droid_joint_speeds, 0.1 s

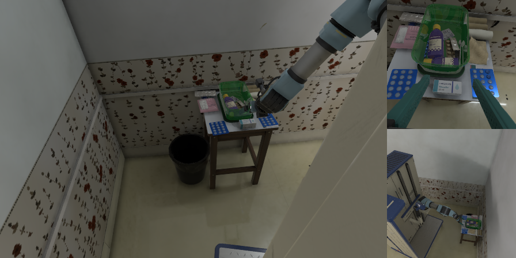R joints 108 66 32 122 -164 45 -42, 271 -684 577, 15 -65 -74, -98 -22 0, 80. Torso joints 516. Camera 394 72 1185, 12 -71 -69, -99 -13 -4

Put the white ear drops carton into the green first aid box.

[0.11, 0.46, 0.13, -0.23, -0.06, 0.16, -0.29, 0.00, 0.006]
